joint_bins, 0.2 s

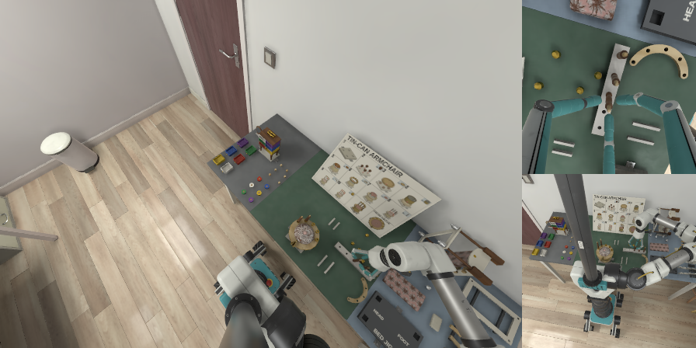R joints 117 60 -113 116 -83 82 68, 448 -225 878, 0 0 -100, -96 26 0, 26, tips 0 -20 200, 17 9 199, -17 10 200. Torso joints 268. Base. Camera 114 38 1772, 30 33 -89, 74 -68 -1

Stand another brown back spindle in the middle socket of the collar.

128 128 128 128 128 128 128 38 128 128 128 128 128 128 128 128 128 128 128 128 128
